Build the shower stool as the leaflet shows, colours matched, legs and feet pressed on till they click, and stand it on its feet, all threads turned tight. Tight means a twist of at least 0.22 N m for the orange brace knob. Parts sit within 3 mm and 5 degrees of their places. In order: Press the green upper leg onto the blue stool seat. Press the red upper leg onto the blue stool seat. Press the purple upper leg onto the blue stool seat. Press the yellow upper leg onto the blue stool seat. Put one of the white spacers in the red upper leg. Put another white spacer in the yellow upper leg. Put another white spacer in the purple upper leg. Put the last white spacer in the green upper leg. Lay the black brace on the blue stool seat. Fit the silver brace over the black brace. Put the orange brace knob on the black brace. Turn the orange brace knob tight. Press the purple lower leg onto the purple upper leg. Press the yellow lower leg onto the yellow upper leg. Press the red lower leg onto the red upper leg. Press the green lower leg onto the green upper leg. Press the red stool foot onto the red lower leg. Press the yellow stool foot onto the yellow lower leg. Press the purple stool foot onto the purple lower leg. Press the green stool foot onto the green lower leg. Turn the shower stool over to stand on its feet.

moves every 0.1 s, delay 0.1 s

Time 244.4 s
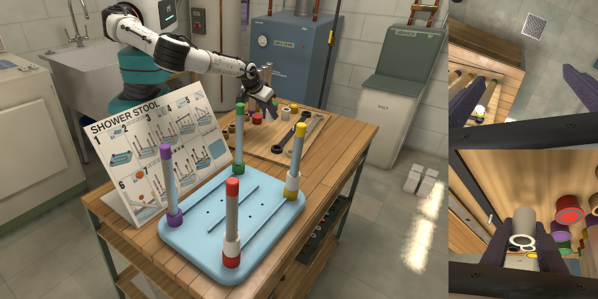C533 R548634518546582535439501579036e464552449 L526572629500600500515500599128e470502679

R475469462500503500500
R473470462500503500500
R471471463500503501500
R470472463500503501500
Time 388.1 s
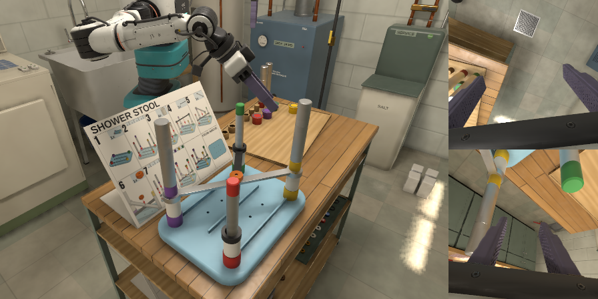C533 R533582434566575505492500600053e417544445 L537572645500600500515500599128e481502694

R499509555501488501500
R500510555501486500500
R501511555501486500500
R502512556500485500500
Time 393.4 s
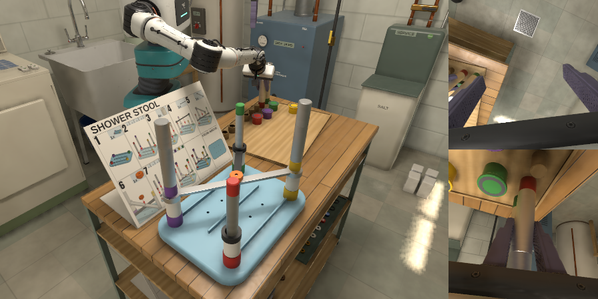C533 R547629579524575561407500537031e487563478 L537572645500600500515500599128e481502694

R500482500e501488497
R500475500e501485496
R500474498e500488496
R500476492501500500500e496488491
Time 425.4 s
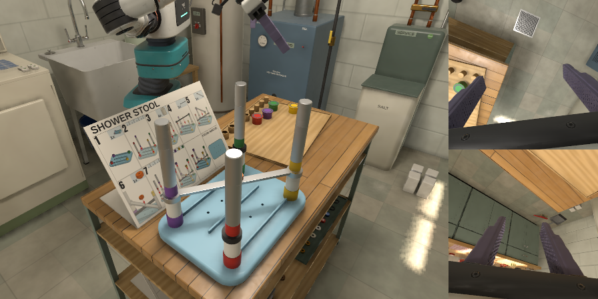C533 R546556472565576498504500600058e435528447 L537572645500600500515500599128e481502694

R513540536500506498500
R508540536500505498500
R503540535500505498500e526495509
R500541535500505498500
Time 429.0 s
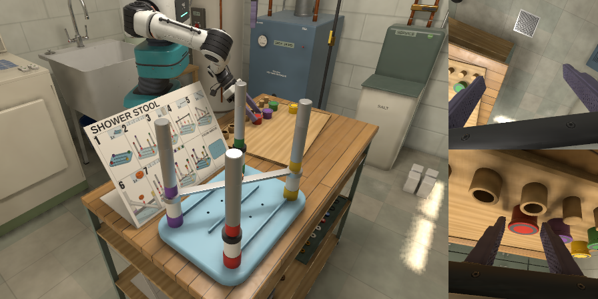C533 R538645535566570474537500593058e495558489 L538572645500600500515500599128e481502694

hold
hold
R500499500500500501460
R500499500500500501460
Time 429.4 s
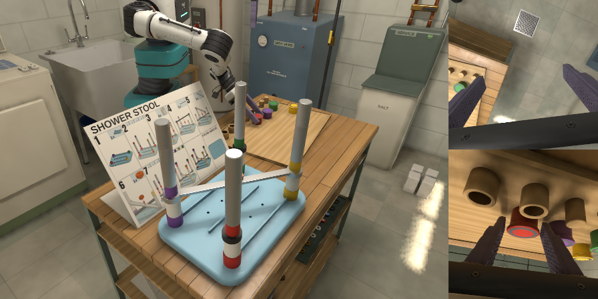C533 R539647534566571474537500593058e495558489 L537572645500600500515500599128e481502694

R500500500500500500460
hold
hold
R500500500500500500460
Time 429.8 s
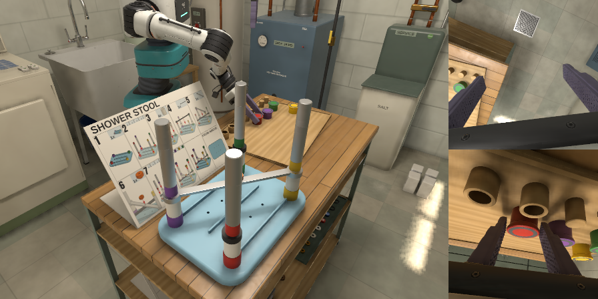C533 R539647534566571474537500593049e495558489 L537572645500600500515500599128e481502694

R500500500500500500490
R500500500500500500490
R500500500500500500490
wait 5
R500494500
R500487498
R501483490500501500500
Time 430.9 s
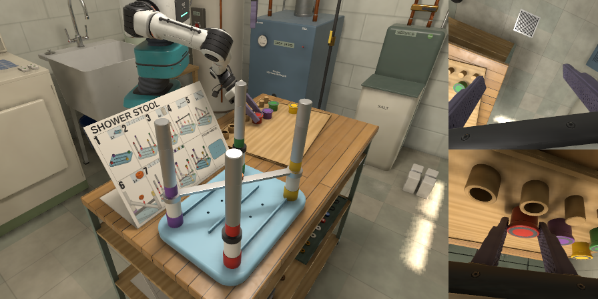C533 R539645534566571474537500593048e495557489 L538572645500600500515500599128e481502694

R503481480e493481482
R504478468500501500500e486475471
R505475459500503500500e479475464
R505474454500505500500e473482463
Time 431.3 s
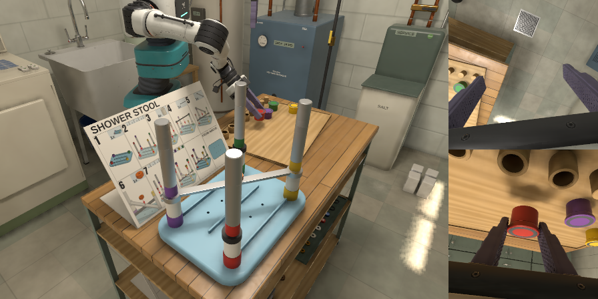C533 R540636523565571473538500592048e491550480 L538572645500600500515500599128e481502694

R505474453500506500500e467488462
R505474452500506500500
R504473452499507500500
R504472453499507500500
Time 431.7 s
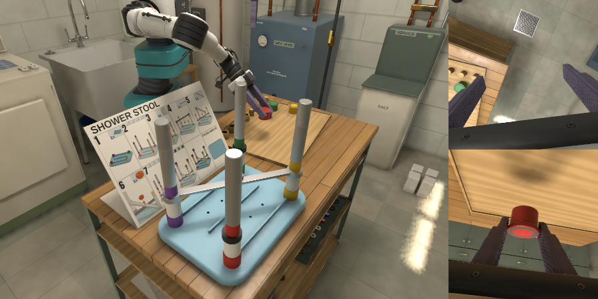C533 R542624503562571468546499589048e477543464 L537571645500600500515500599128e481502694

R503472453500507500500e467485479
R502472453500507500500e467485482
R501471454499507500500e468489484
R501470455499507500500e470493487
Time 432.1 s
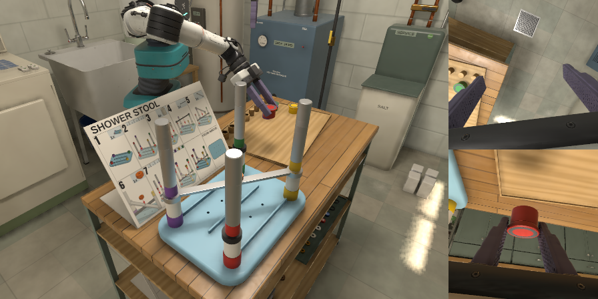C533 R543612482559571462555500584048e462536454 L537572645500600500514500599128e481502694

R500469455500507500500e471494489
R499468455500507500500e471495490
R497468456499507500500
R495468456499507500500
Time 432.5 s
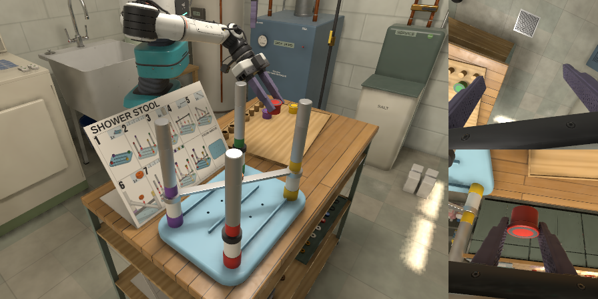C533 R543598462555571456563499578048e448533449 L537572645500600500515500599128e481502694

R495468456499507500500
R493469456500507500500
R491469456500507500500
R490470455499507500500
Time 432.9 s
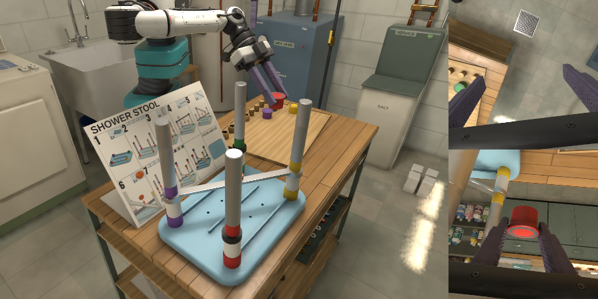C533 R540584443550572451571500571048e439534446 L538572645500600500515500599128e481502694

R488472454499508500500
R487475454499507499500e487500499
R485477453499507499500
R483479452500507500500
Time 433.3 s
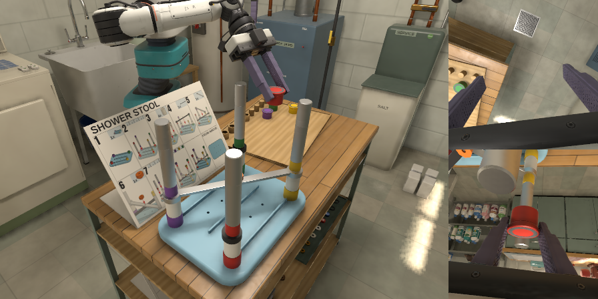C533 R534572423545571445578500563048e432535446 L538572645500600500514500599128e481502694

R482482452500507500500
R482484451499507500500
R481486451499507500500
R480488450499507500500
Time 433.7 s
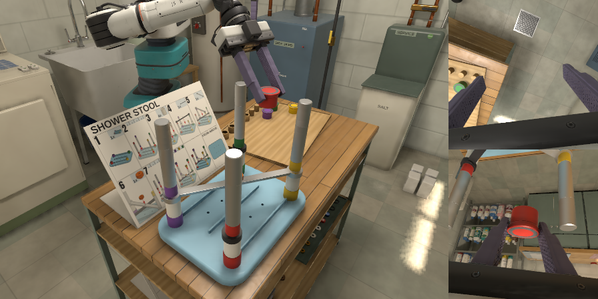C533 R526565401539571441584500555048e428537445 L537571645500600500515500599128e481502694

R479490450499507500500
R479491451499507500500
R478493451499507500500
R478495450499506500500e504492501
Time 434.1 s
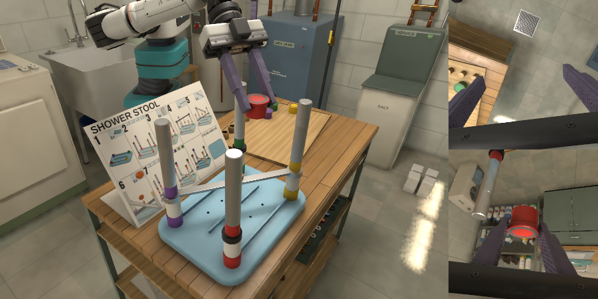C533 R517561380532571438589500546048e428537445 L537571645500600500515500599128e481502694

R479496451499505500500
R481497456499504499500
R483501463
R489503475499501500500
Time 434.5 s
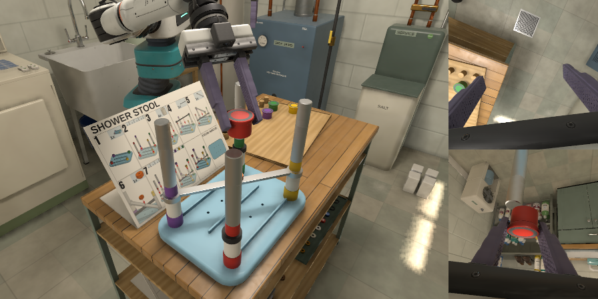C533 R507560359528571436592499540048e431534446 L538572645500600500515500599128e481502694

R495504486
R499503495
R500501499
hold
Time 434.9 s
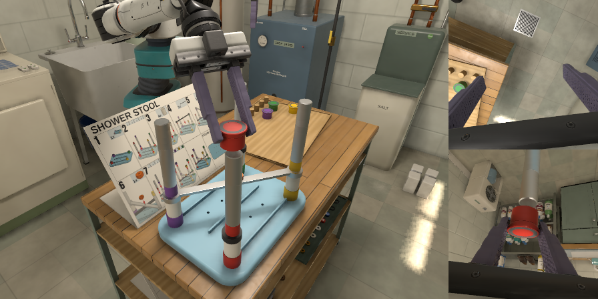C533 R505561354528571435592500539048e432533446 L538572645500600500515500599128e481502694

hold
R502503501
R503507501
R502509500
R501509500
